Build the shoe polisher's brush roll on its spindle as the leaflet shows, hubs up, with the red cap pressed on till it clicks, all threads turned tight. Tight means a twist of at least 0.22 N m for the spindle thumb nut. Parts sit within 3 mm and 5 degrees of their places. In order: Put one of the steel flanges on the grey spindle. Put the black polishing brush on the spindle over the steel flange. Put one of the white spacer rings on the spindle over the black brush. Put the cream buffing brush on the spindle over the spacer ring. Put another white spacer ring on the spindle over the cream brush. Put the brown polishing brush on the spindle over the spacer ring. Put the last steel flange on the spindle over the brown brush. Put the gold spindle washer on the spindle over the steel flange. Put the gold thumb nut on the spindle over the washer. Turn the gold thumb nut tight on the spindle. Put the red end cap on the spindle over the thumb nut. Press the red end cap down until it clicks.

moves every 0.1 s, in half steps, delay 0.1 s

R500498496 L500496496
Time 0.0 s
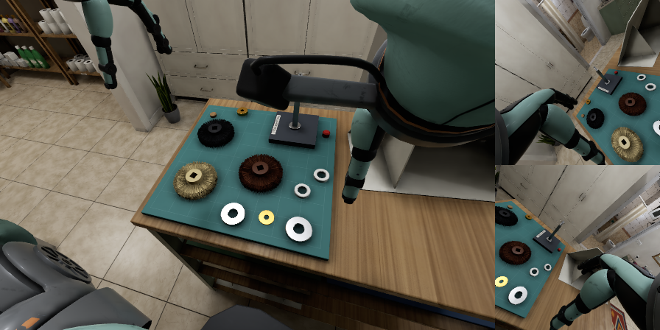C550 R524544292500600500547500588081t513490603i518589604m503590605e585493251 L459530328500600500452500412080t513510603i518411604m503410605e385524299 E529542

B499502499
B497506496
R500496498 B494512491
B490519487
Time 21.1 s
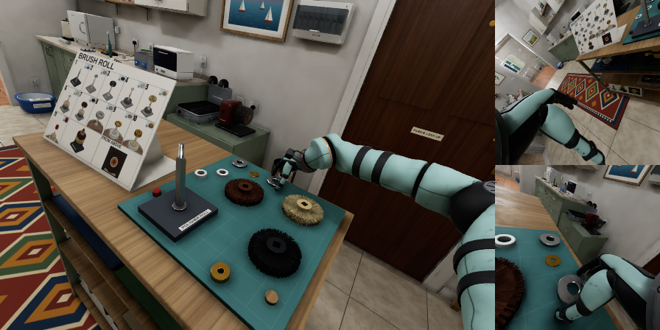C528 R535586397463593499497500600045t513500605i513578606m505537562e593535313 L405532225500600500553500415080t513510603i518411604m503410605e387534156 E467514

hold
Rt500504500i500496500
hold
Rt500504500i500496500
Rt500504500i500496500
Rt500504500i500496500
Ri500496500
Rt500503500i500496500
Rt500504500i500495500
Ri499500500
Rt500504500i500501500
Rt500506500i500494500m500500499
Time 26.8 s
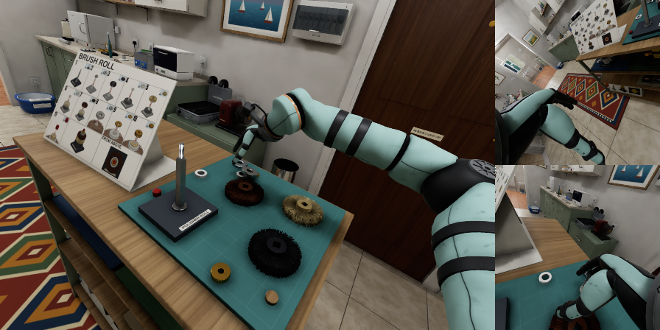C528 R503563385452588494497506600042t513502605i513577606m505537562e583530318 L405532226500600500553500415080t513510603i518411604m503410605e387534156 E467514

R567546565498502508500
R561542559498502506500
R544532542498502504500
R529518525500502504500
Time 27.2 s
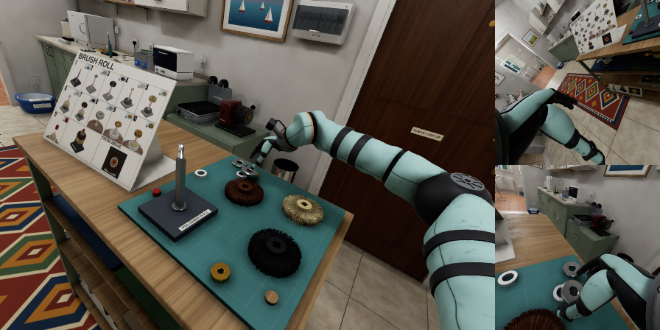C528 R516574400447585491497508600042t513502605i513577606m505537562e583537319 L405532225500600500553500415080t513510603i518411604m503410605e387534156 E467514

R515506511
hold
hold
hold
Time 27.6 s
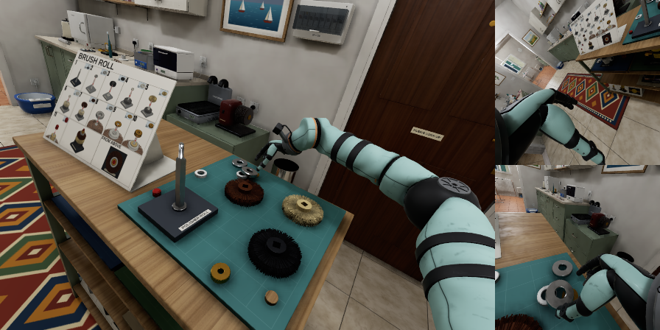C528 R520576404446584492497508600042t513502605i513577606m505537562e582539320 L405532225500600500553500415080t513510603i518411604m503410605e387534156 E467514

hold
R494508496
R486520497
R484526497
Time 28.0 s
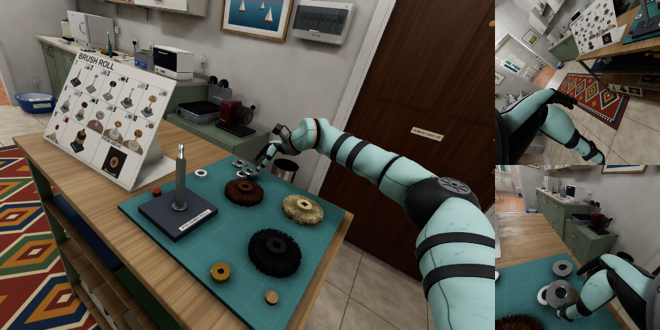C528 R519577404446584492498508600042t513502605i513577606m505537562e582540320 L405532226500600500553500415080t513510603i518411604m503410605e387534156 E467514

R484524495498500498500
R486518495
R492512496
R496504496
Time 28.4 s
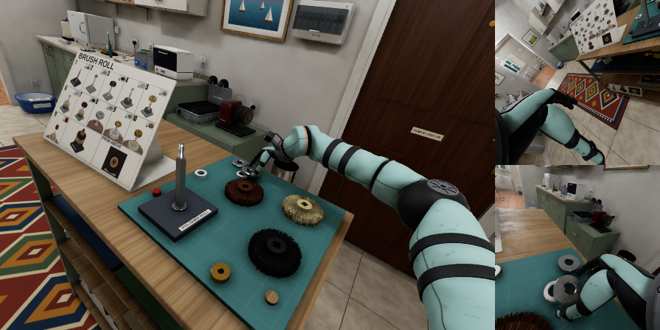C528 R516583404447584491498509600042t513502605i513577606m505537562e580542321 L405532225500600500553500415080t513510603i518411604m503410605e387534156 E467514

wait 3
Rt500504500i500496500
hold
Rt500504500
Rt500503500i500496500
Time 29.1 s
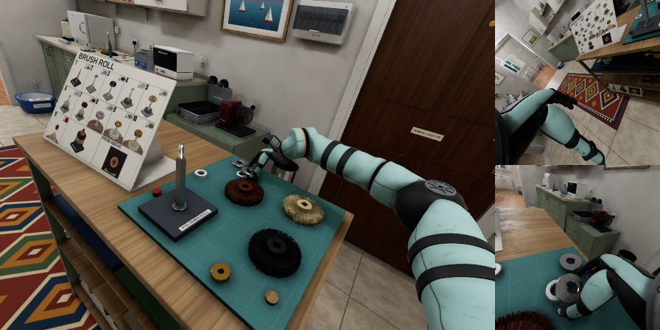C528 R515584404447584491498509600037t513505605i513573606m505537562e580542321 L405532225500600500553500415080t513510603i518411604m503410605e387534156 E467514

Rt500503500
Rt500503500i500496500
Rt500502500i500497500
Rt500509499i500490499m500500498
Rt501517498i501483498m500500497
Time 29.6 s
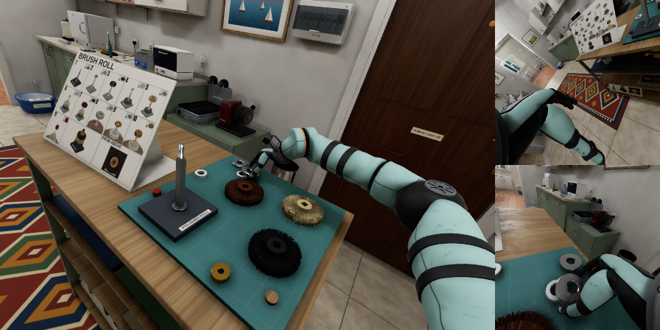C528 R515584404447584491498509600034t513507605i513571606m505537562e580542321 L405532225500600500553500415080t513510603i518411604m503410605e387534156 E467514

Rt501518498i501482498
R500490498t501521497i502479497m500500497
R500478496502500500500
R491464484502498500500m500500497
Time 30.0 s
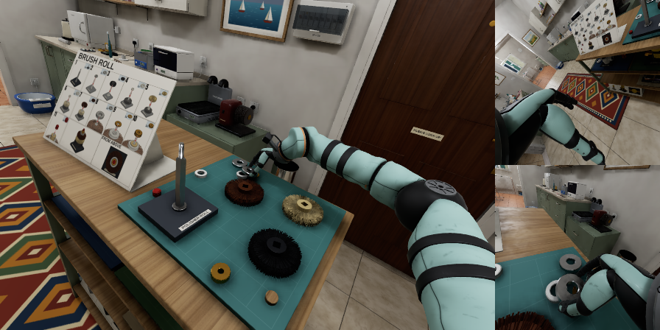C528 R515583403447584491498509600031t513509604i513568605m505537559e580542321 L405532225500600500553500415080t513510603i518411604m503410605e387534155 E467514

R477452469502498496500t501521497e502472494
R464442458502498494500e500462492
R458436450504496494500m500500498
R456434448504496496500
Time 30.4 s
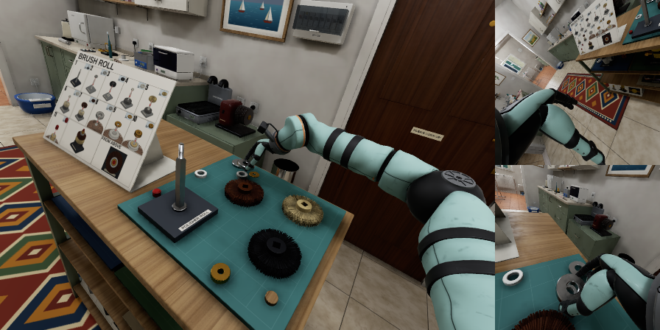C528 R510573397449586492496507600031t512509604i513568605m505537556e581536320 L405532226500600500553500415080t513510603i518411604m503410605e387534156 E467514

R456434448502496496500
R456432448502498494500m500500498
R454432446502498494500
R454434446502496494500
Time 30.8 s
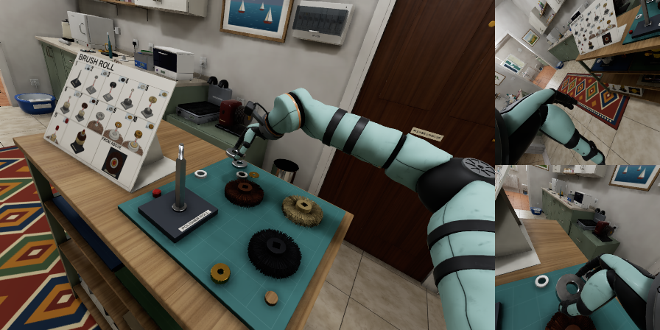C528 R500560385453588493495505600031t512509605i513568605m505537554e581530318 L405532226500600500553500415080t513510603i518411604m503410605e387534155 E467514

R454436446504496494500
R453438444504496494500
R453442440502496494500
R449448436502496496500
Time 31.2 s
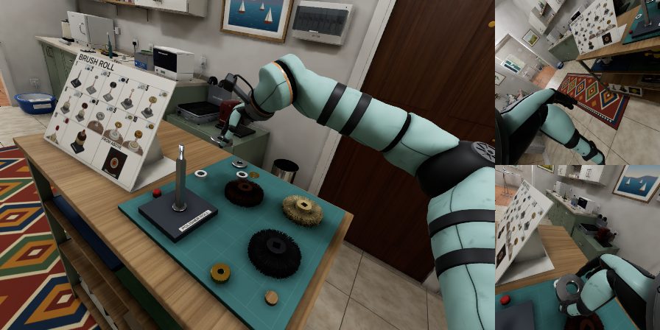C528 R490547373457590495493502600031t512509605i513568605m505537553e577523318 L405532226500600500553500415080t513510603i518411604m503410605e387534156 E467514

R447456434502498496500
R447466434502498494500
R449476436502496494500
R458486446502496496500
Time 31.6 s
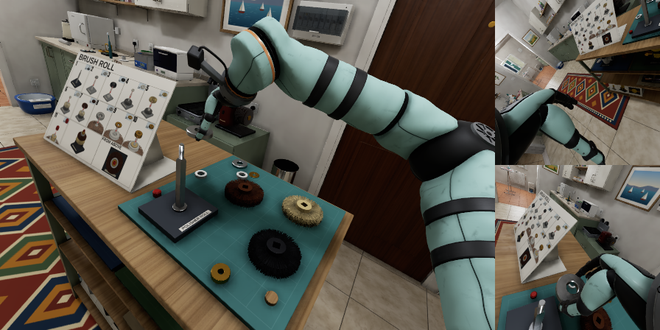C528 R479539359461592496491501600031t512509605i513568605m505537553e570517318 L405532226500600500553500415080t513510603i518411604m503410605e387534156 E467514

R472496459502498498500
R485500475
hold
hold
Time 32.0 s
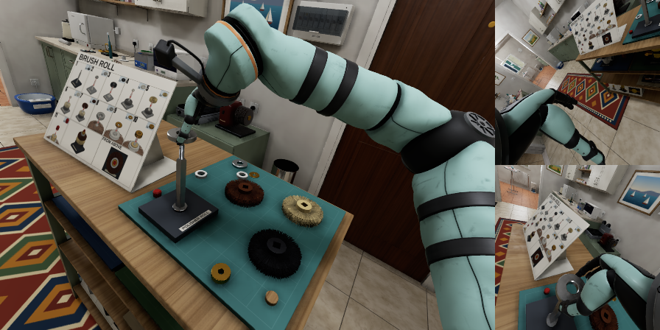C528 R474539351463593496490500599031t512509605i513568605m505537553e566515318 L405532226500600500553500415080t513510603i518411604m503410605e387534156 E467514

hold
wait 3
R504496500
hold
hold
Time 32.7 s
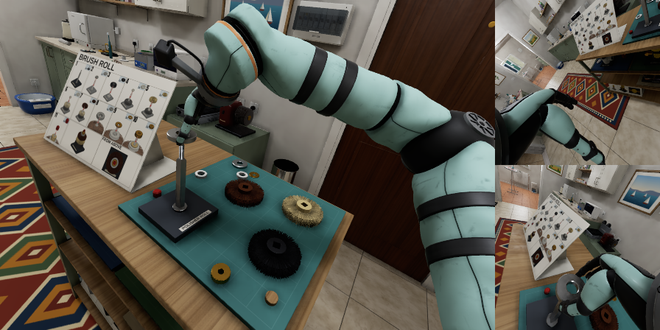C528 R474539351463593496489500599031t512509605i513568605m505537553e566515318 L405532226500600500553500415080t513510603i518411604m503410605e387534156 E467514

hold
R502508498
R500522496
R502534498
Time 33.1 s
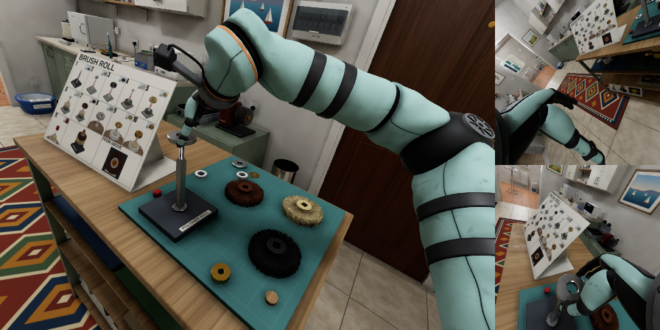C528 R474540351463593496489500599031t512509605i513568605m505537553e566515318 L405532226500600500553500415080t513510603i518411604m503410605e387534156 E467514

R502540498
R502536498
R504532498
R504532498
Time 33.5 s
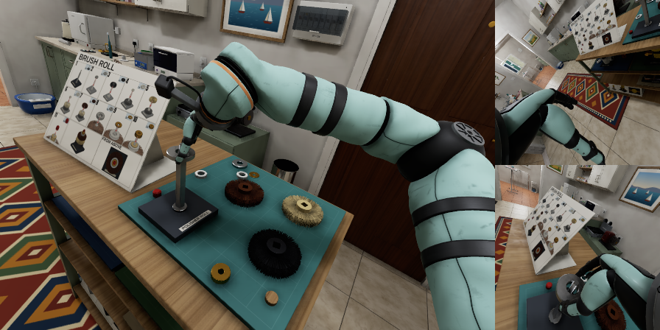C528 R474549351463593496489500599031t512509605i513568605m505537553e567518319 L405532226500600500553500415080t513510603i518411604m503410605e387534156 E467514

R502536498
R502548498e498514506
R502562500
R502568498
